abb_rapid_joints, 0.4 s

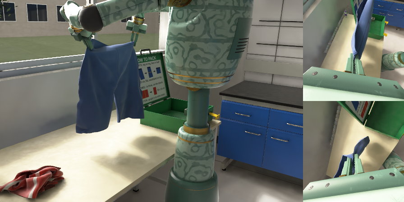R joints 85 32 -92 98 101 -97 153, 494 -130 546, 25 0 -97, -80 -56 -20, 9. L joints 53 52 -53 93 121 -79 -37, 493 210 550, 17 -64 -75, -99 -10 -13, 4. Torso joints 731. Base. Camera -569 1223 684, 54 -80 -27, -82 -57 3
T_ROB_R: MoveAbsJ [85.3,31.7,-91.8,97.8,101.5,-96.8,153.0], vmax, fine, tool0;
T_ROB_R: g_MoveTo 8.9;
T_ROB_L: MoveAbsJ [53.5,52.0,-53.3,92.7,120.5,-79.0,-36.5], vmax, fine, tool0;
T_ROB_L: g_MoveTo 3.7;
Set_torso [731.0];
Set_base [0.0,0.0,0.0];

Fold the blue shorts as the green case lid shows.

T_ROB_R: MoveAbsJ [83.4,30.9,-90.9,95.4,90.9,-92.5,150.2], vmax, fine, tool0;
T_ROB_R: g_MoveTo 5.3;
T_ROB_L: MoveAbsJ [52.6,48.8,-50.9,88.7,114.5,-74.5,-44.2], vmax, fine, tool0;
T_ROB_L: g_MoveTo 3.2;
Set_base [0.0,0.2,0.0];
